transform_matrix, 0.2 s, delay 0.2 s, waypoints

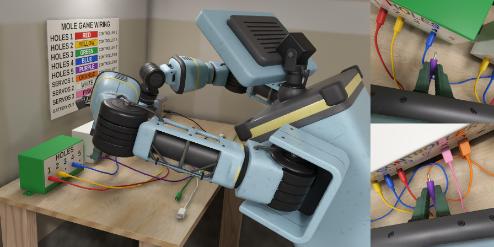R 661 -64 75, 27 6 -96, -2 -100 -6, 12. L 629 162 76, 27 11 -96, 34 -94 -1, 11. Base. Camera -74 968 506, 45 -85 -30, -87 -48 6
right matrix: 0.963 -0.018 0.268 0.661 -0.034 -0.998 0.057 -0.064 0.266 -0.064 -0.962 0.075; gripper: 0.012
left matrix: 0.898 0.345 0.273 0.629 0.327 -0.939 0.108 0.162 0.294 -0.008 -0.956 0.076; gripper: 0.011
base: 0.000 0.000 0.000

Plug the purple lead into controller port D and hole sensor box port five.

right matrix: 0.957 0.105 0.271 0.673 0.080 -0.991 0.103 -0.041 0.280 -0.077 -0.957 0.066; gripper: 0.000
left matrix: 0.936 0.211 0.283 0.643 0.201 -0.978 0.062 0.154 0.289 -0.001 -0.957 0.067; gripper: 0.000
